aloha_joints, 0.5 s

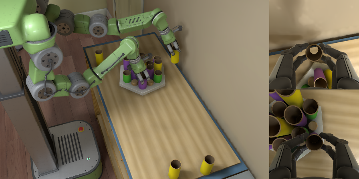R joints -13 -19 69 68 132 127 -129, 527 -106 104, 29 1 -96, 12 -99 2, 29, tips 19 -22 146, 18 22 146, -18 24 146, -18 -24 146. L joints -16 45 25 34 151 91 -112, 769 10 147, 46 -9 -88, -20 -98 0, 26, tips 19 20 146, 18 -22 146, -18 -23 146, -18 23 146. Torso joints 669. Base. Camera 146 -1099 1165, 22 64 -74, 95 -32 0
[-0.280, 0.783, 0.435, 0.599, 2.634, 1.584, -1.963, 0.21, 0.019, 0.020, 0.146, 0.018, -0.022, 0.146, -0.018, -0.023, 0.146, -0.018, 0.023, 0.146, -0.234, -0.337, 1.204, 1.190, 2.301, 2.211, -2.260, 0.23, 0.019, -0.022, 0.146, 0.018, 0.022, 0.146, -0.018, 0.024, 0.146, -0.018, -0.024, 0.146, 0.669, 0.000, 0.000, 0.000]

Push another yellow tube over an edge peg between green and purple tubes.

[-0.304, 0.597, 0.717, 0.724, 2.426, 1.926, -2.020, 0.09, 0.018, 0.011, 0.144, 0.018, -0.008, 0.142, -0.018, -0.009, 0.141, -0.018, 0.009, 0.142, -0.203, -0.337, 1.342, 1.137, 2.197, 2.355, -2.370, 0.44, 0.018, -0.036, 0.146, 0.018, 0.036, 0.146, -0.018, 0.037, 0.147, -0.018, -0.038, 0.146, 0.669, 0.000, 0.000, 0.000]
